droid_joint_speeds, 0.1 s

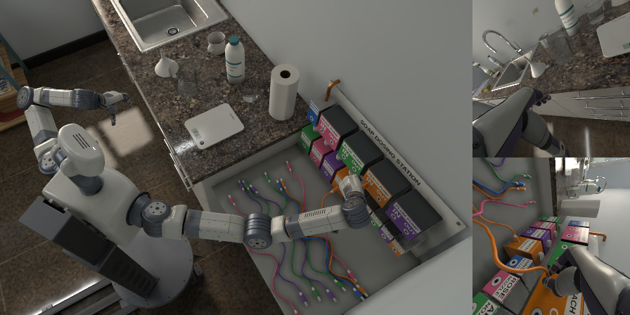R joints 69 69 6 39 65 -93 -122, 490 -789 229, 60 -46 -65, 54 84 -10, 0, tips 18 37 125, 16 54 126, 6 45 63, -10 42 56, -22 42 51. L joints 94 60 -59 140 81 -103 74, 397 202 203, 0 0 -100, -100 0 0, 96, tips 15 12 123, 21 -106 124, 4 -106 125, -13 -107 122, -28 -104 102. Torso joints 556. Base. Camera -152 -688 1375, 42 26 -87, 47 -88 -4

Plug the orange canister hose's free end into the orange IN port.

[-0.69, 0.10, 0.45, 0.54, 0.25, -0.09, 0.28, 1.00, 0.000, 0.000, 0.000, 0.000, 0.000, 0.000, 0.000, 0.000, 0.000, 0.000, 0.000, 0.000, 0.000, 0.000, 0.000, 0.00, 0.07, 0.04, 0.05, 0.04, 0.02, -0.01, 0.00, 0.000, 0.000, 0.000, 0.000, 0.000, 0.000, 0.000, 0.000, 0.000, 0.000, 0.000, 0.000, 0.000, 0.000, 0.000, 0.000, 0.000, 0.000, 0.00]
